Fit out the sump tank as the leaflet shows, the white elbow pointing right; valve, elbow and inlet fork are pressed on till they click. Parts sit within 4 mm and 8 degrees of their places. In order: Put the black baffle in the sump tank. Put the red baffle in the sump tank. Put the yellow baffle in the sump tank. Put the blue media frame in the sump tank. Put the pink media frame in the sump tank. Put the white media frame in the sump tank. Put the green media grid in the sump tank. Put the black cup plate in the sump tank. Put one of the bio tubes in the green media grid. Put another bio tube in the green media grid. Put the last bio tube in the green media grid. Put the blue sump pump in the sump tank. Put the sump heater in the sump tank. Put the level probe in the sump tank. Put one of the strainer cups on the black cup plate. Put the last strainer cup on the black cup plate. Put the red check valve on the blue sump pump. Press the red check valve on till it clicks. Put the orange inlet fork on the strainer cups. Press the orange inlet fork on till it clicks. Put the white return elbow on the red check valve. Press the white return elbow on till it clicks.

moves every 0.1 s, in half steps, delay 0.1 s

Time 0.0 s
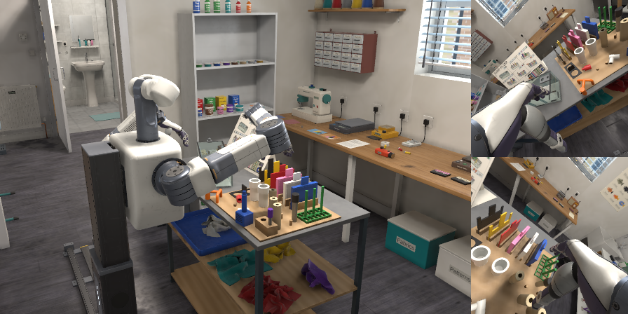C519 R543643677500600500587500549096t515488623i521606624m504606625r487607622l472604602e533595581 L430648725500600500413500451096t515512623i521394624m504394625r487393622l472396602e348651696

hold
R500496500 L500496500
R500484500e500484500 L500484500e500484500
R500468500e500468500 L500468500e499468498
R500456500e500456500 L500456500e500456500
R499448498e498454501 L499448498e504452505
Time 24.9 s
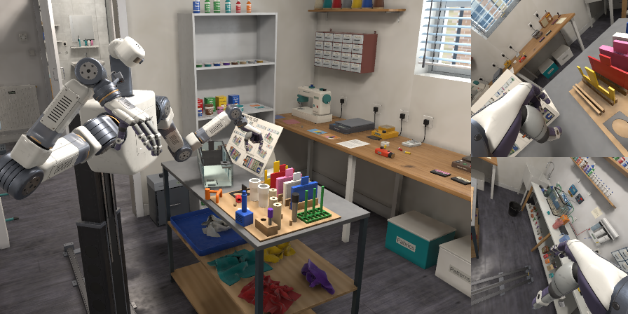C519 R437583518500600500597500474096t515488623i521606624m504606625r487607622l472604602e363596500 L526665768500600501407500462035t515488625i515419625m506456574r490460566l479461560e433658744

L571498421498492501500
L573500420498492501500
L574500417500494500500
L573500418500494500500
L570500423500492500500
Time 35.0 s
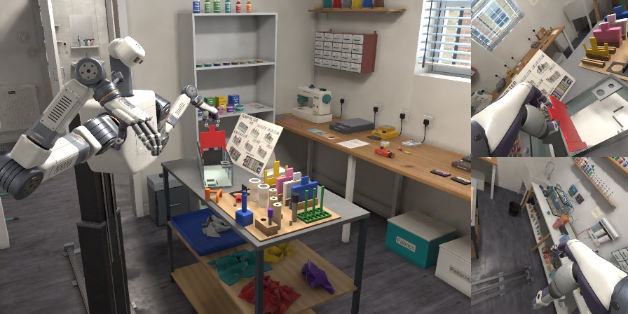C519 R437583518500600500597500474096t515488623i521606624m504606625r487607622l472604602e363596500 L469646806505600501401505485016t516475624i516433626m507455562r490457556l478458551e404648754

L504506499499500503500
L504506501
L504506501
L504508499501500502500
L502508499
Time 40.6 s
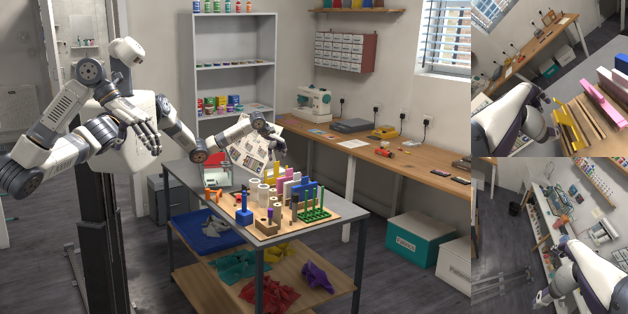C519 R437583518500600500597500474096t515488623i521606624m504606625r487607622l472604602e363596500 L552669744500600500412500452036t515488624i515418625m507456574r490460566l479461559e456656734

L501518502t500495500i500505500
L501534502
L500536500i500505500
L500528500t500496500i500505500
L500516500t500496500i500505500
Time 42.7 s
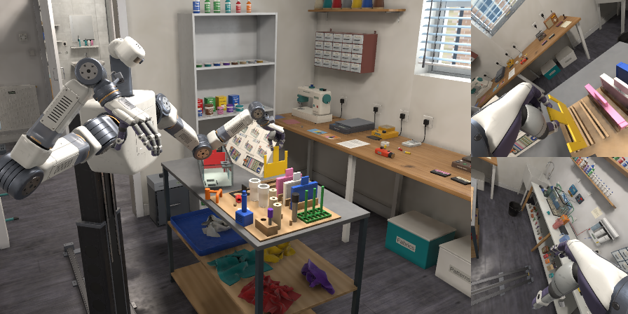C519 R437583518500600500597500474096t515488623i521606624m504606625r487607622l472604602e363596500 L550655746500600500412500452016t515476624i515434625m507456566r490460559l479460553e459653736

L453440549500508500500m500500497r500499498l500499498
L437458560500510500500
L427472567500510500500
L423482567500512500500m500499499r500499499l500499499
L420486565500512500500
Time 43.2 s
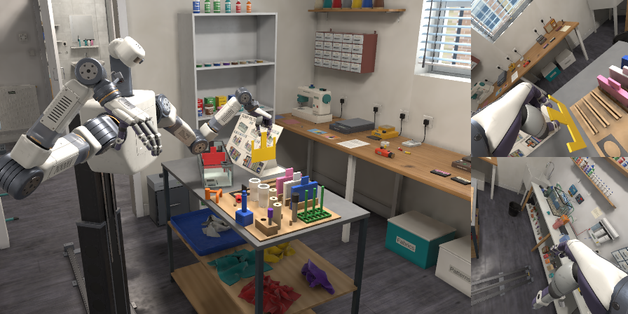C519 R437583518500600500597500474096t515488623i521606624m504606625r487607622l472604602e363596500 L537643759501600500409501459016t515476624i515434625m507456563r490459557l478459551e453649745

L416488558500512500500
L409488552500512500500
L405490543500510500500e441510513
L400490536500510500500e420498526
L400488528501512502500e405490532
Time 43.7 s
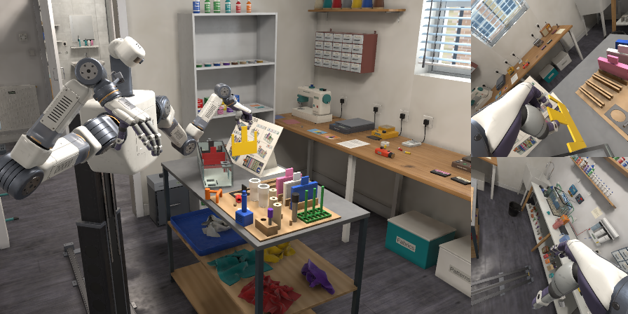C519 R437583518500600500597500474096t515488623i521606624m504606625r487607622l472604602e363596500 L513639774502600500405502470016t515476624i515434625m507455562r490458556l478458551e438652749

L396486523500512500500e398486528
L399492518500512500500e394486517
L405500511500510500500e393486507
L421510508500508500500e401488498
L435520508500508500500t500488497r499499499e413490490
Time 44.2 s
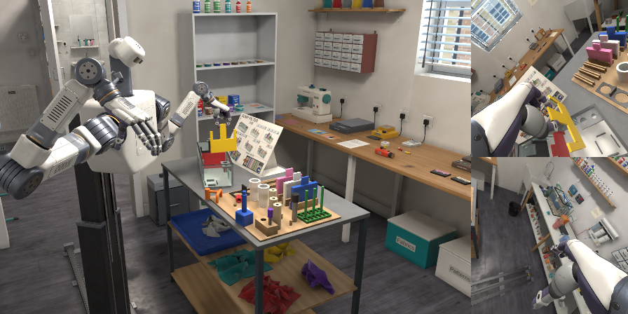C519 R437583518500600500597500474096t515488623i521606624m504606625r487607622l472604602e363596500 L483637780503600500402503481016t515476624i515434625m507455562r490458556l478458551e410649755

L456526506e440500483
L474528504
L488522502
L498514501
L500506500500502500500
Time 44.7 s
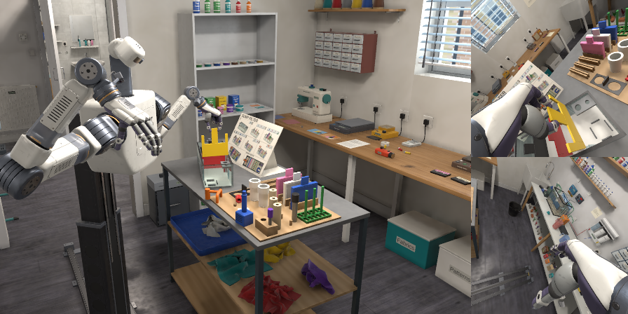C519 R437583518500600500597500474096t515488623i521606624m504606625r487607622l472604602e363596500 L474643781503600500401503483016t514475624i515433625m507455562r490457556l478458550e396649751

hold
hold
hold
hold
L502502499
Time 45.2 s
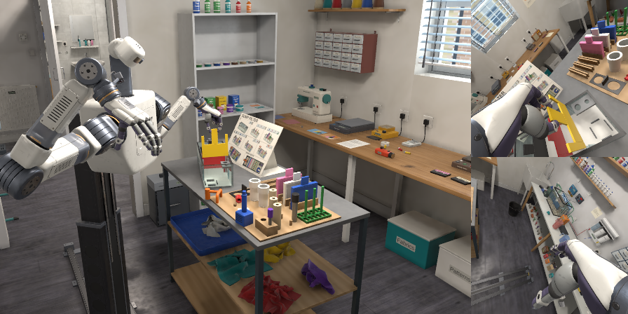C519 R437583518500600500597500474096t515488623i521606624m504606625r487607622l472604602e363596500 L474644781503600500401503484016t514475624i515433625m507455562r490457556l478458550e395650750

L499504498
L497506499
L497508499
L497508499
L496506499
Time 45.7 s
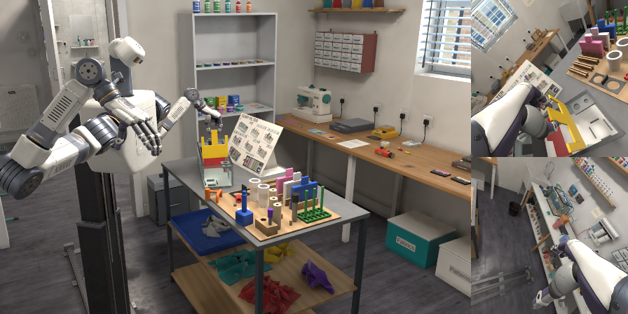C519 R437583518500600500597500474096t515488623i521606624m504606625r487607622l472604602e363596500 L474646781503600500401503484016t514475624i515433625m507455562r490457556l478458550e395650749

L496506499
L500506500
L502506499501502502500
L504506501
L504506501499500503500
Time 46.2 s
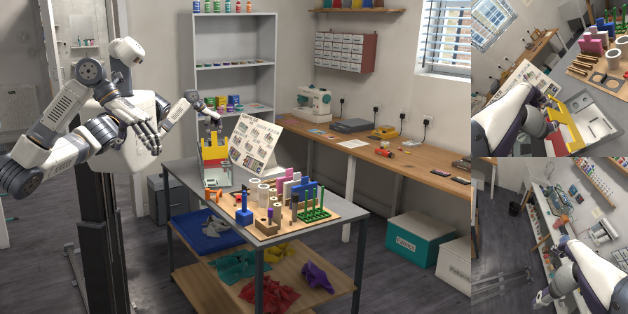C519 R437583518500600500597500474096t515488623i521606624m504606625r487607622l472604602e363596500 L474648781502600500401502485016t514475624i515433625m507455562r490457556l478458550e394651748

L503506501
L502508499
L502508499501500502500
L502506499
hold
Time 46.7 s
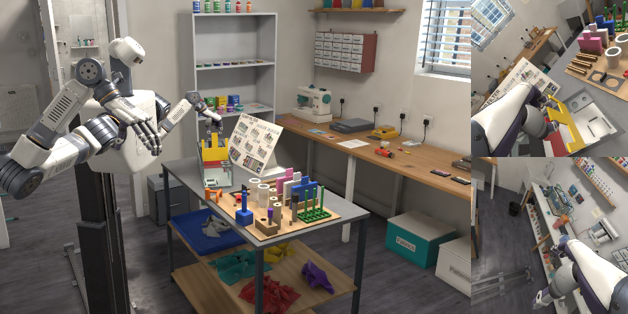C519 R437583518500600500597500474096t515488623i521606624m504606625r487607622l472604602e363596500 L474650781501600500401501485016t514475624i515433625m507455562r490457556l478458550e394651748

hold
hold
L500518500
L500538500
L500548500
L500548500
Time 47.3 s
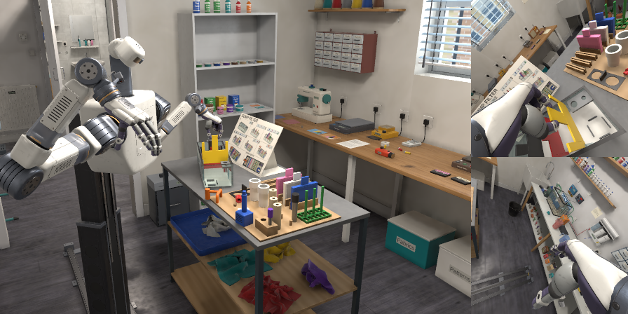C519 R437583518500600500597500474096t515488623i521606624m504606625r487607622l472604602e363596500 L474654781500600500401500485016t514475624i515433625m507455562r490457556l478458550e393653746

L500550500
L500550500
L502550499
L500548500502500499500
L500540500
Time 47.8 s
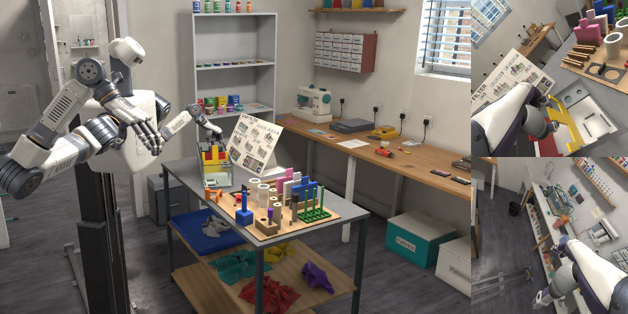C519 R437583518500600500597500474096t515488623i521606624m504606625r487607622l472604602e363596500 L474666781500600500401500485016t515475624i515433625m507455562r490457556l478458550e391657740

L500532500
L500524500
L500520500
L500512500
hold
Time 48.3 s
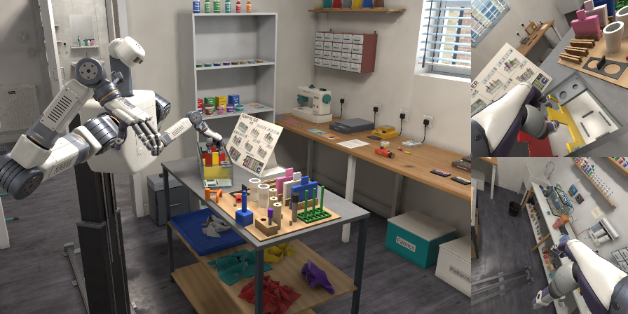C519 R437583518500600500597500474096t515488623i521606624m504606625r487607622l472604602e363596500 L475677781500600500401501485016t515475624i515434625m507455562r490457556l478458550e390660736

hold
L500502500
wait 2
L500498500t500494499i501506499
L500494500t500501500i500501500
L500480500t500502500i500498500
L504466499t500504500i500496500
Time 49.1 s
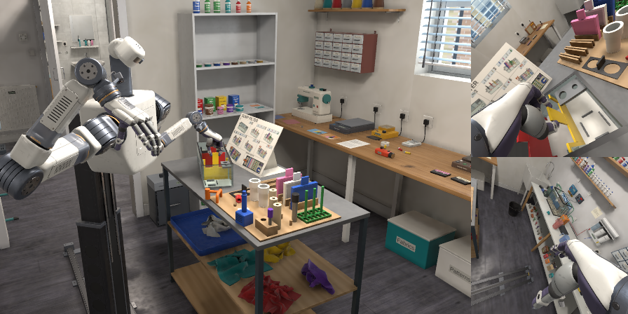C519 R437583518500600500597500474096t515488623i521606624m504606625r487607622l472604602e363596500 L475676781500600500401500485017t514476624i515433626m507455562r490457556l478458550e390660736

L517452486t500509500i500488500m500501503r500501502l500501501
L533448471500498500500t500515500i500483500m500502507r500502506l501503503
L558466452500494500500t500512500m500502507r500501504l500502504
L575490440498492501500t501506500m499500506r501503504l501501506
L584500433498492501500m499499505r500501505
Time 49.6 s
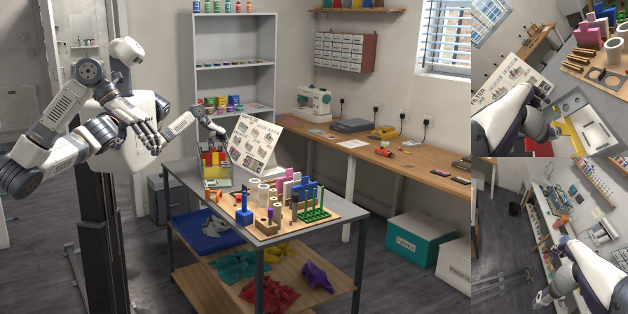C519 R437583518500600500597500474096t515488623i521606624m504606625r487607622l472604602e363596500 L482666775500600501401500483039t514490624i515416626m507457569r490459560l478460553e395658741

L585500431500492500500l501500504
L583500430500492500500r500499503
L581498430500492500500m500500501r500500502
L583500432500492500500l500501501e576506501
L585500431499492498500r500500501
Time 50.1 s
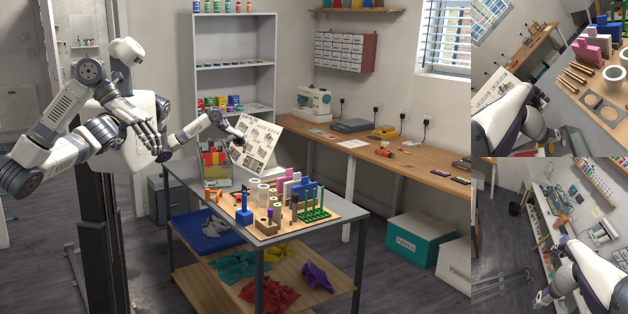C519 R437583518500600500597500474096t515488623i521606624m504606625r487607622l472604602e363596500 L502666758500600500403500476042t515492624i515414626m506456573r490460565l479460559e411659744

L582500434499492498500
L583500432500494500500
L583500432500494500500
L581500432499492498500
L581500432499492498500
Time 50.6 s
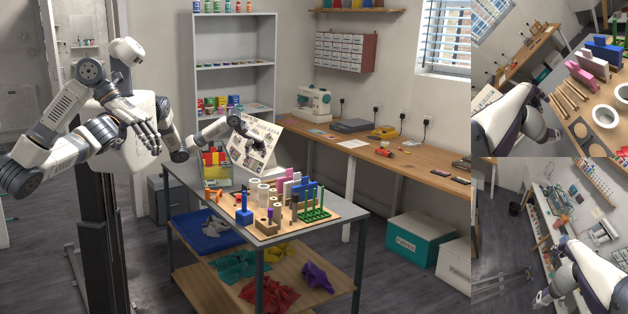C519 R437583518500600500597500474096t515488623i521606624m504606625r487607622l472604602e363596500 L527666738499600500405500468042t515492624i515414626m506456574r490460566l478461560e434659742

L583500430500492500500
L583500430500492500500
L583500430500492500500
L582500434499492498500
L581500432499494498500
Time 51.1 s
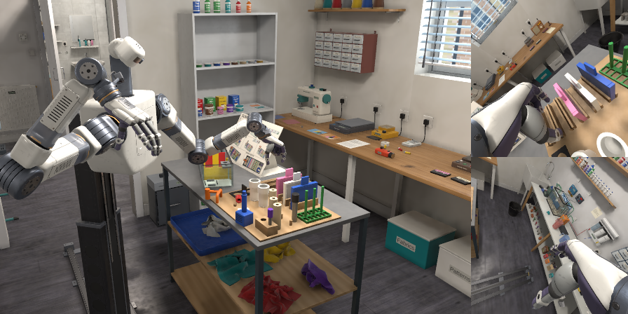C519 R437583518500600500597500474096t515488623i521606624m504606625r487607622l472604602e363596500 L550666719499600500408499461042t515492624i515414626m506456574r490460566l478461560e458657731

L579500433499494498500
L581500432500492500500
L580502435500492500500
L571504440499494498500
L549514457499496498500
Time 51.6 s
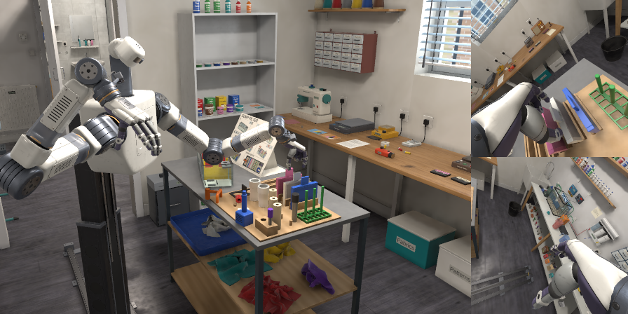C519 R437583518500600500597500474096t515488623i521606624m504606625r487607622l472604602e363596500 L573666701499600500411499454042t515492624i515414626m506456574r490460566l478461560e478650712

L525522479
L508518493
hold
hold
hold
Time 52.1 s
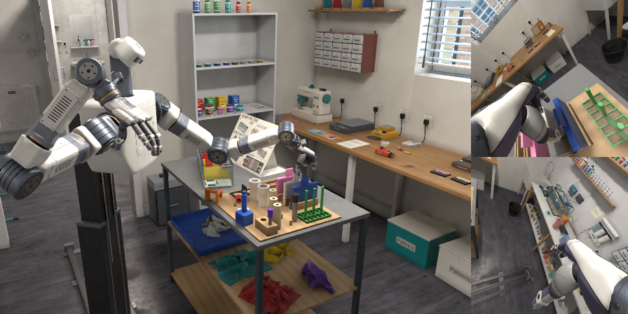C519 R437583518500600500597500474096t515488623i521606624m504606625r487607622l472604602e363596500 L580669694500600500412500453042t515492624i515414626m506456574r490460566l478461560e482647706

hold
L501520502500498500500t500496500i501504500
L499536503
L498538501t500496500i500505500
L500528500t500497500i500505500
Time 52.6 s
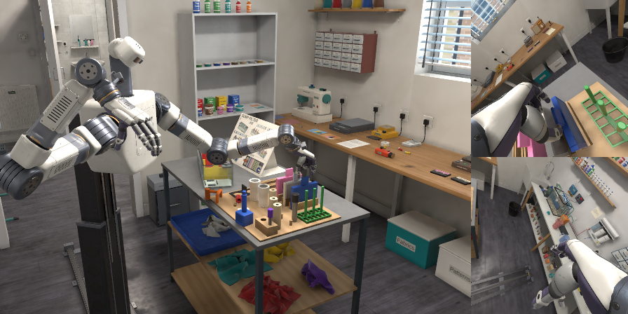C519 R437583518500600500597500474096t515488623i521606624m504606625r487607622l472604602e363596500 L580673695500600500412499452037t515489625i515417626m506456574r490460566l478461560e481648706

L500516500t500497500i500505500
Lt500497500i500505500
Lt500496500i500505500
Lt500496500i500505500
Lt500496500i500505500
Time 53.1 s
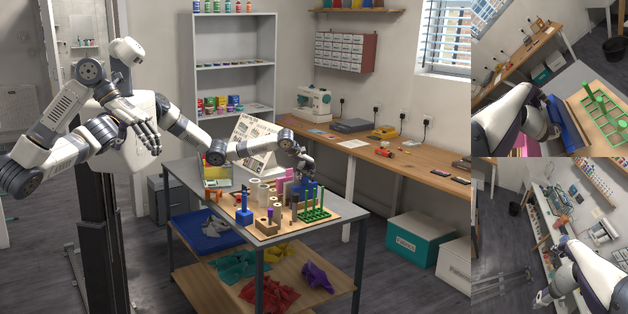C519 R437583518500600500597500474096t515488623i521606624m504606625r487607622l472604602e363596500 L580677695500600500412500452029t515485625i515424626m506456574r490460566l478461560e480650705

Lt500496500i500505500
Lt500496500i500505500
L500498500t500499500i500502500
L500494500t500494499i500506499m500500499r500500499l501499499
L500486500t500490498i501510497m500500497r500500497l501500497
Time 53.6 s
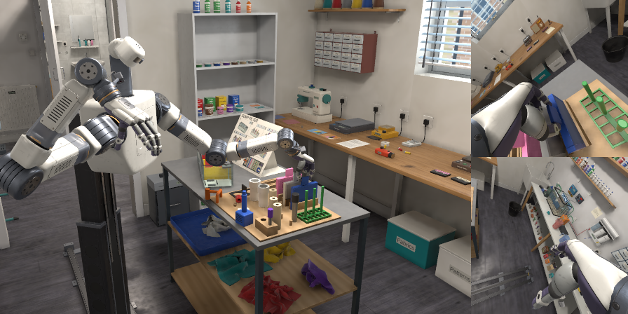C519 R437583518500600500597500474096t515488623i521606624m504606625r487607622l472604602e363596500 L580677695500600500412500452024t515481625i515429626m506456574r490460566l478461560e480650705

L500470500t500488498i501512497l501500497
L500452500t501487498i501513497m500500497r500500497l501500497
L500432500m500500497r500500497l501500497
L500414500m500500497r500500497
L499404503m500500497r500500497l500500498
